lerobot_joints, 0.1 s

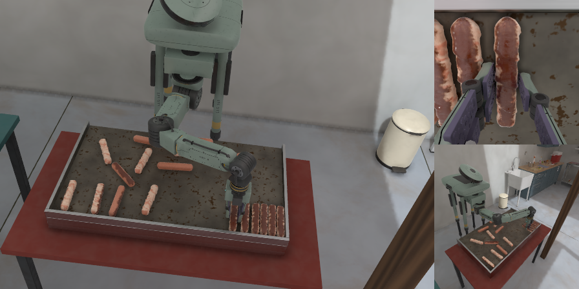R joints 14 102 -82 74 100 -101 62, 771 244 27, 0 0 -100, -1 -100 0, 29. Torso joints 569. Base. Camera 1789 153 1284, -74 0 -68, -8 99 9
{"j1.pos": 13.9, "j2.pos": 102.3, "j3.pos": -82.1, "j4.pos": 74.0, "j5.pos": 99.9, "j6.pos": -100.9, "j7.pos": 62.3, "grip.pos": 24, "t1.pos": 568.6, "forward.pos": 0.0, "left.pos": 0.0, "turn_left.pos": 0.0}

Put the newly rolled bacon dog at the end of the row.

{"j1.pos": 14.0, "j2.pos": 102.2, "j3.pos": -82.0, "j4.pos": 74.3, "j5.pos": 99.7, "j6.pos": -100.5, "j7.pos": 62.5, "grip.pos": 34, "t1.pos": 568.4, "forward.pos": -0.1, "left.pos": -0.1, "turn_left.pos": 0.0}
